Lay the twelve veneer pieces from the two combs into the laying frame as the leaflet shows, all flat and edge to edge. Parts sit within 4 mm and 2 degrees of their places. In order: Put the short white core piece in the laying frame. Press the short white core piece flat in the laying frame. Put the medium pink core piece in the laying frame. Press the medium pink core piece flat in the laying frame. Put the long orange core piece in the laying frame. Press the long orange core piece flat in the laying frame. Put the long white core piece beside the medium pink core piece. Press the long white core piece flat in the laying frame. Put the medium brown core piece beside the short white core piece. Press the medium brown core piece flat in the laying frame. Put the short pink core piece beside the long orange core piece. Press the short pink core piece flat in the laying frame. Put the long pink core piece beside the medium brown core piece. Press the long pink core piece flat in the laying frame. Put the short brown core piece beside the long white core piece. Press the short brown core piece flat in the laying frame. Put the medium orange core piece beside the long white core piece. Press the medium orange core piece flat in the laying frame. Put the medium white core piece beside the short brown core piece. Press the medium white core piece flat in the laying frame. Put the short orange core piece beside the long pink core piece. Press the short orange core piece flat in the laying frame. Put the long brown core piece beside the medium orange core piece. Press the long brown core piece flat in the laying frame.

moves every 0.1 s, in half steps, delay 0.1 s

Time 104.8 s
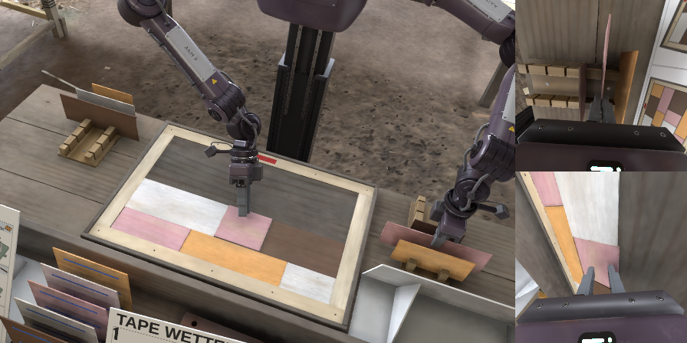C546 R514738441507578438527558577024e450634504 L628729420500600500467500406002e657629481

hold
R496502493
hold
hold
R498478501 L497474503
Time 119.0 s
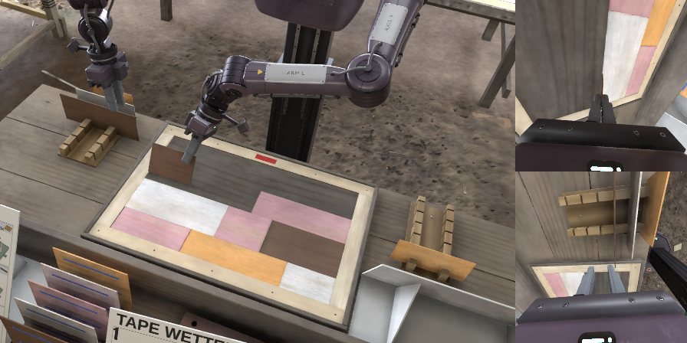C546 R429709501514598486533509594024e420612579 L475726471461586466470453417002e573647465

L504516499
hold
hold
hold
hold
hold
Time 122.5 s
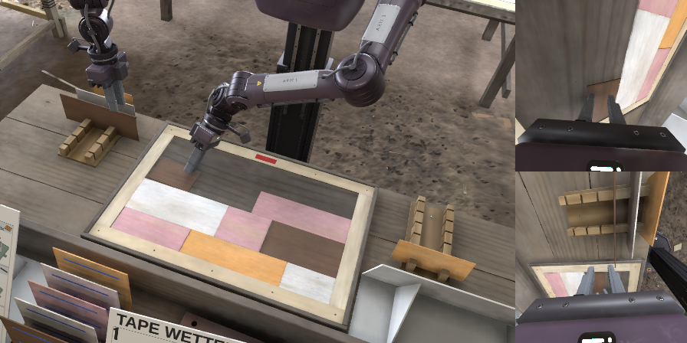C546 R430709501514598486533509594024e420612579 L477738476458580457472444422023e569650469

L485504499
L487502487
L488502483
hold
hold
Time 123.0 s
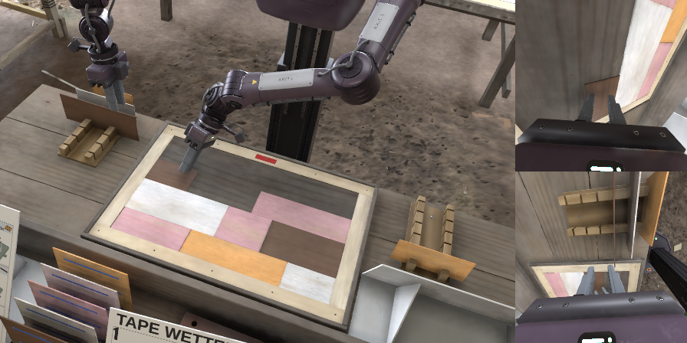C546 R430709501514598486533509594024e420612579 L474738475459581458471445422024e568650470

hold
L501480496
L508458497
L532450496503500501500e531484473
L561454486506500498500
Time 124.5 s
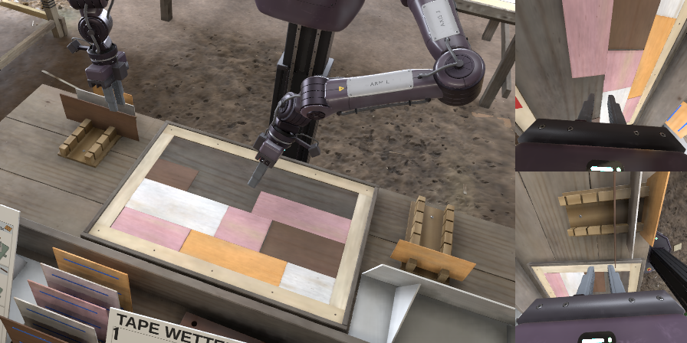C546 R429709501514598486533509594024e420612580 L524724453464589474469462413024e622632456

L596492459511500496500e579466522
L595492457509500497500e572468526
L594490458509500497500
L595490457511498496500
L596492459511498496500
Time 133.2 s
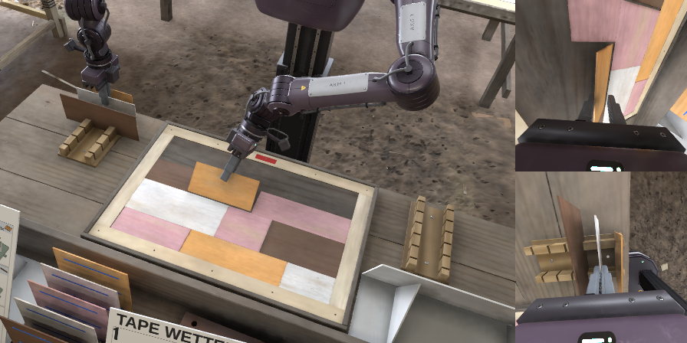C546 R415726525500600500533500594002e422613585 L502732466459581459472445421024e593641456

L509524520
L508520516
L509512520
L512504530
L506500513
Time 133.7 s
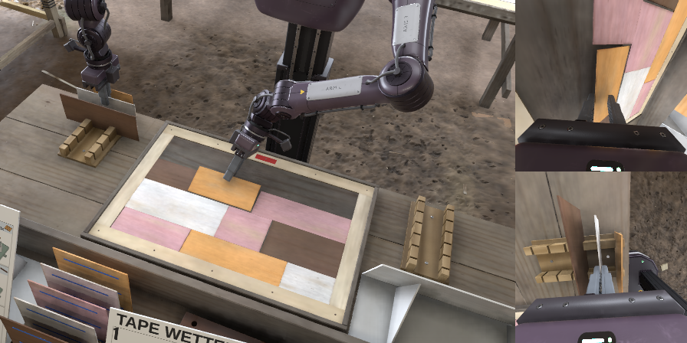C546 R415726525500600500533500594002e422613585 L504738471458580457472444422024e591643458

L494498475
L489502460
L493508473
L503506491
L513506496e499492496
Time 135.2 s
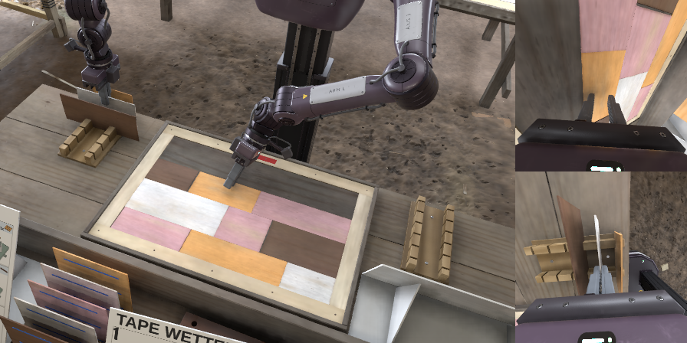C546 R415726525500600500533500594002e421613585 L504738464458581459472445421024e592641457

R504464501 L504470494
R523452494 L518454498
R551452483 L544446500502500499500e546470487
R576464476 L571452491505500496500e565462487
R593482469 L585466478509500495500e581458490
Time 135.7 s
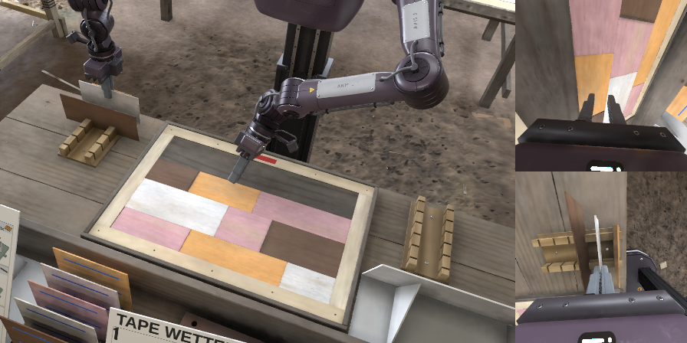C546 R422716522500600500533500594002e422613587 L510728463459581459472446421024e603635454

R598494465 L594476471511498494500e587456496
R598498465 L595478468509498495500e590456506
R597498468 L595478470509500495500e594454515
R597496468 L595476470509500495500e592454524
R599496467496500501500 L595476470509500495500e591458533
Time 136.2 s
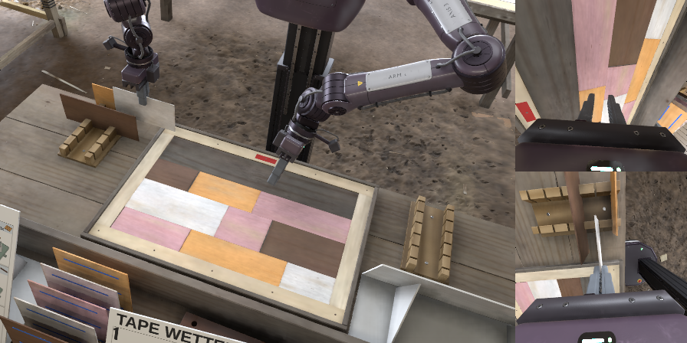C546 R449715513500600500533500594002e418613569 L536721455463587466470454416024e629622457

R597496463492500503500 L595478470511500494500e590464542
R580498463485500505500 L598478471511498494500e582464549
R554502467475500508500 L596478472511498494500
R535502471469500508500 L594478473511500494500
R523502475465500510500 L595480476510500492500
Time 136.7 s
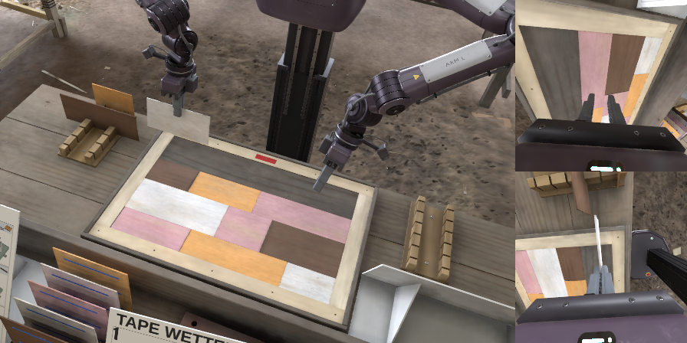C546 R469715504496599489533512594002e418614553 L560716447467591474469463412024e648614468

R523502473466500511500 L596482478510498492500
R530504465470500512500e506518460 L598484478512498492500
R537510460477500508500e513518439 L600486477514498491500
R538518462485500505500 L601488479516498490500
R528524472 L598488484516500490500
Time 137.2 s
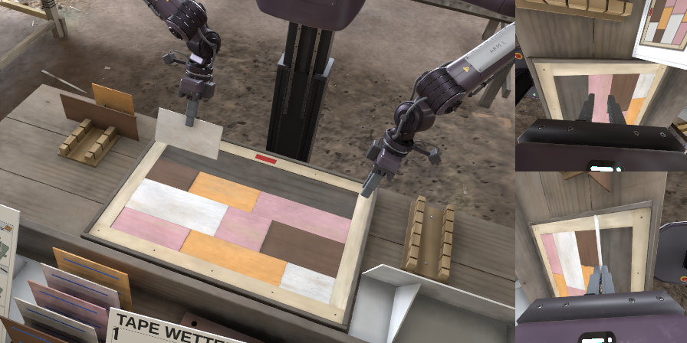C546 R478717493486591461530542586002e421621542 L590711441474596486468478408024e665612488

R513530483496500501500 L593488488514500491500
R503532495 L577490491512498492500
R497530499 L554492497511498494500
R497522499 L531494498505500496500
hold
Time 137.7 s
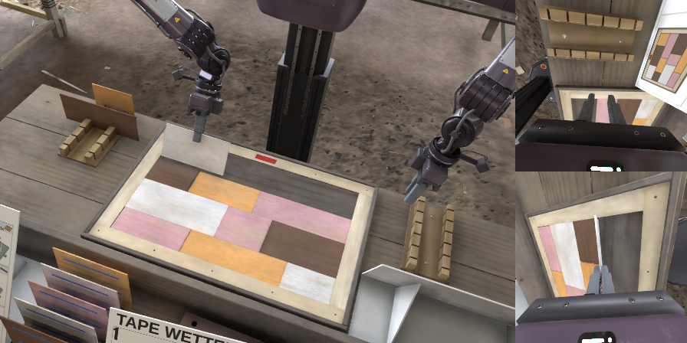C546 R481725489485590458530544585002e423625537 L611708438480598497467491406024e667612493

hold
hold
hold
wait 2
R495500504 L501498502
hold
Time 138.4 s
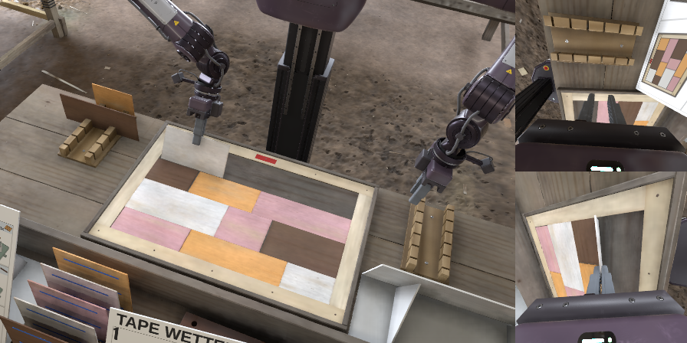C546 R481726489486590458530544585002e423625537 L611708437481598497467491406024e667612493

R497500505
hold
hold
R501500502500500500522
hold
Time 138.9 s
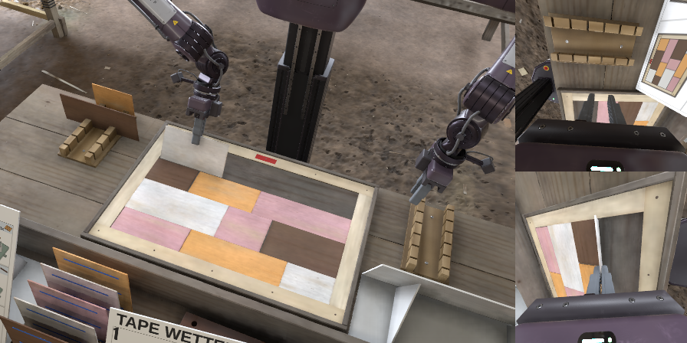C546 R481726490485590458530544585002e423625538 L612708437481598497467491406024e667612493

hold
hold
hold
hold
R499500504
R502504512496500501500
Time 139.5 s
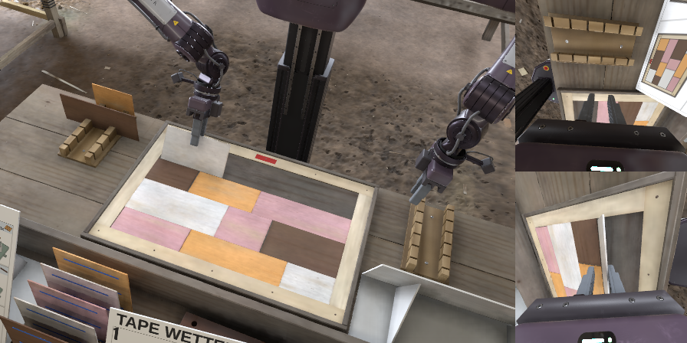C546 R481726489485590458530544585024e423625537 L612708437481598497467491406024e667612493

R506510519492500503500e497508509
R509514527490500501500e498508513
R510516530488500502500e501506502
R508520529491500503500e508506480
R505524528492500503500e516508461
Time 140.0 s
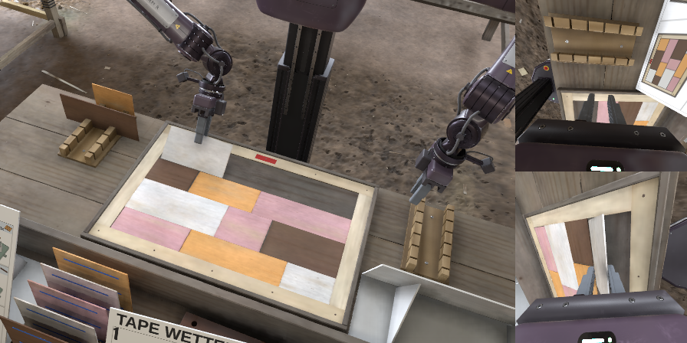C546 R483730496483586452529551581024e423627537 L612708438481598497467491406024e667612493

R505526521e514516472
R504524518498500501500e509530497
R504524518e506530506
R506520517e508528504
R508510525e505530515
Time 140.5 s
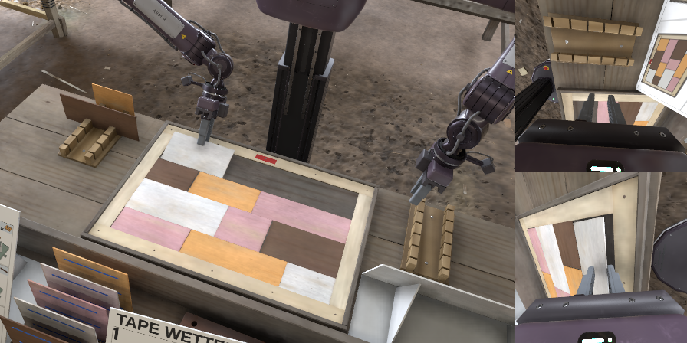C546 R485737501483585450528553580024e427633534 L612708437481598497467491406024e667612493

R509500527e501534534
R497498492e489522561
R483500455e484510573
R480506460e490506552
R489512485e499510523
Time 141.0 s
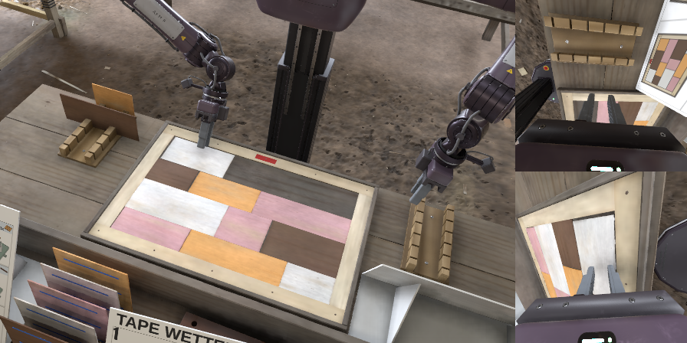C546 R483738497482585450528553580024e425639547 L612708437481598497467491406024e667612493

R492508501e499504515
R485502507e496498518
R480502509e495496523
R480504509e495496523
R481504500
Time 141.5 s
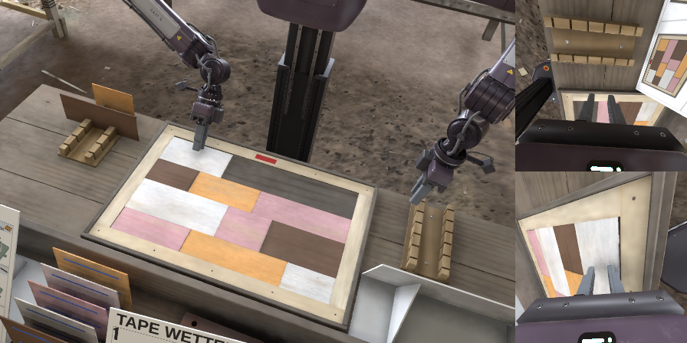C546 R481739497483585450528553580024e424639552 L612708437481598497467491406024e667612493

R483504493
hold
hold
hold
R493502498
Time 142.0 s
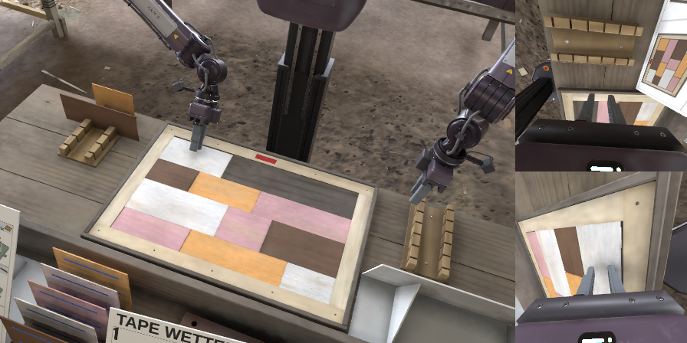C546 R479739497483585450528552580024e423638554 L612708437481598497467491406024e667612493

R493498498
R494482502
R498460507500500500500
R494444519506500494500
R483440531512498485500
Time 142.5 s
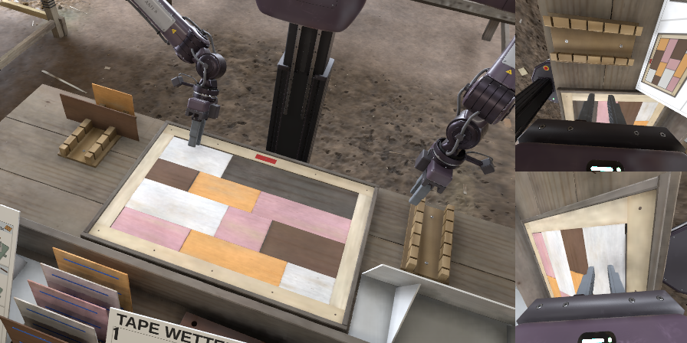C546 R478731498485586452529550581024e421633560 L611709437481598497467491406024e667612493

R472450537517496482500
R463462540521496480500
R451466542524496477500
R444468546526496477500
R433470552524496477500
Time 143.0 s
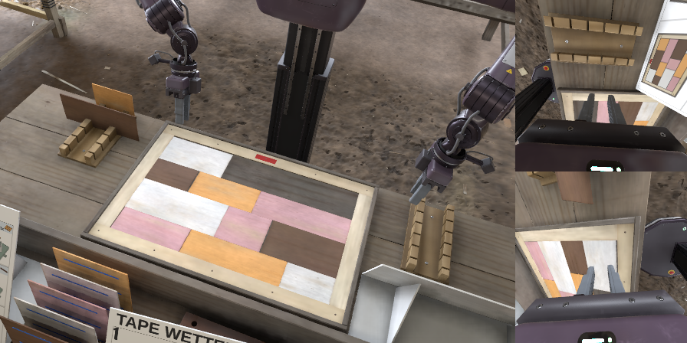C546 R467720508504595470533528590024e420616580 L611708437481598497467491406024e667612493

R421476554521498480500
R414484552516498484500
R411492549511498488500
R410496545510498492500e515490531
R409498543508498493500
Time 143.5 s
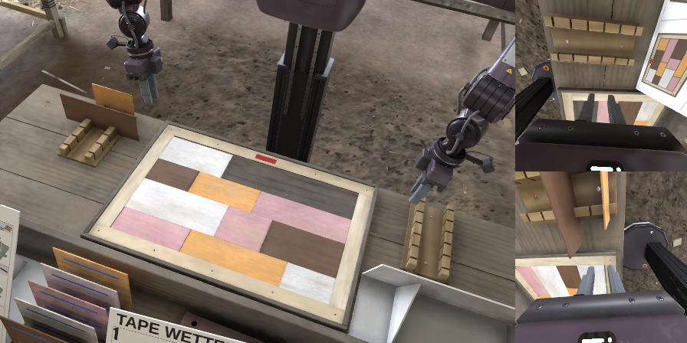C546 R443716521517597484534510594024e425607595 L611708438481598497467491406024e667612493

R409500543506500494500
R410500547506500494500
R412500546506498494500
R413504544507498496500
R429520534505500496500
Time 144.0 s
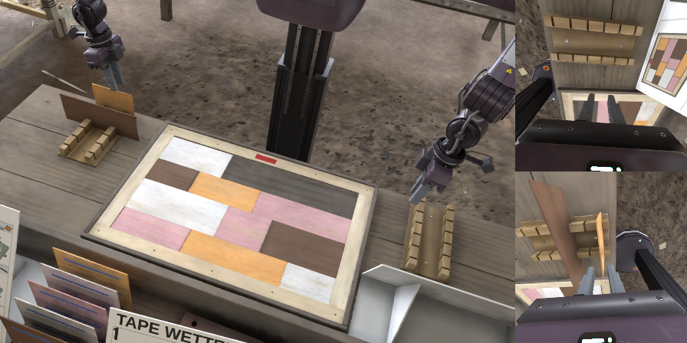C546 R418716533524597490533502594024e426606596 L611708438481598497467491406024e667612493

R449536525
R470542516502500499500
R484536510
R493522504
hold
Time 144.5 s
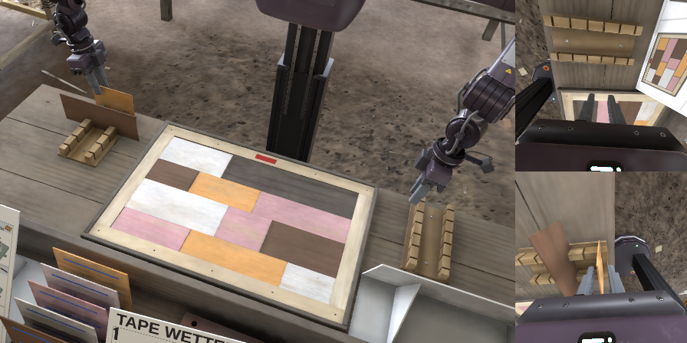C546 R409726537525596491533500594024e423609590 L611708437481598497467491406024e667612493

hold
hold
hold
R502500499
R504498499
R504498501
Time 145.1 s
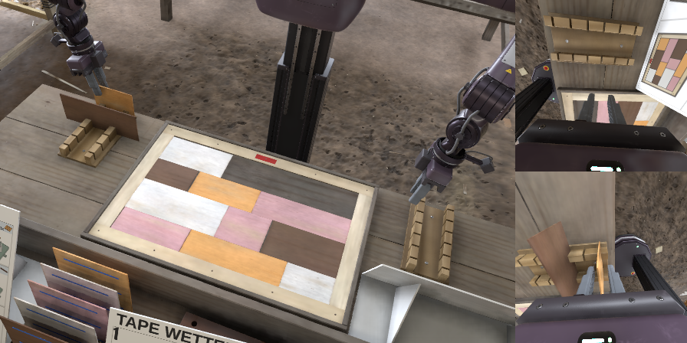C546 R410726537525596491533500594024e423609590 L611708437481598497467491406024e667612493

hold
hold
R501498502500500500476
hold
hold
hold
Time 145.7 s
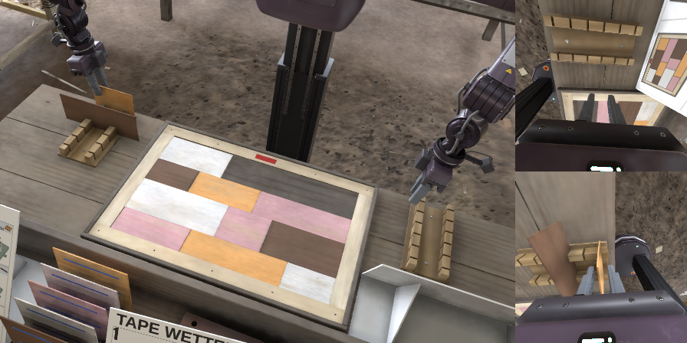C546 R410726537525596491533500594013e423609590 L611708437481598497467491406024e667612493

hold
hold
R503498501
R504480501
R506458500
R531450492
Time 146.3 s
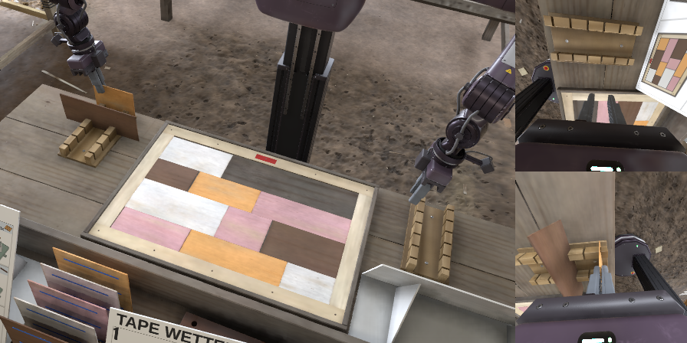C546 R410724536525596491533500594002e424608591 L611708437481598497467491406024e667612493

R564458478e511494526
R587474471
R598488465
R601496466
R601496466
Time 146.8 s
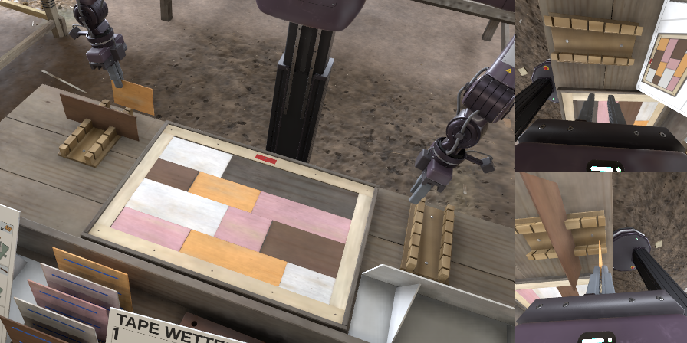C546 R431715529524597491533500594002e426606596 L611708437481598497467491406024e667612493

R601496466
R600496464
R599498461496500501500
R597500457492500503500
R596500453491500503500
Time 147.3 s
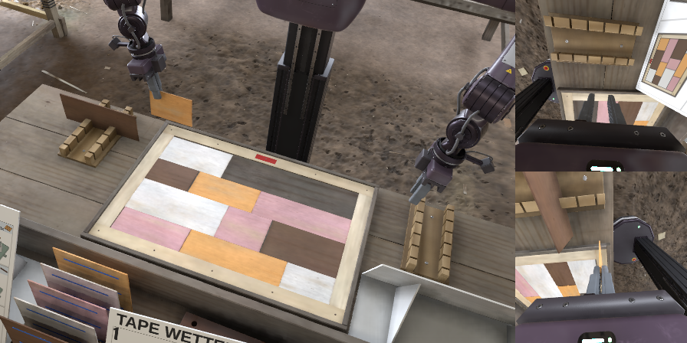C546 R458715519524597490533502594002e422611586 L611708437481598497467491406024e667612493

R594500452491500503500
R593502450489500504500
R593502450489498504500e486540408
R594502452489498504500
R593500450489500504500
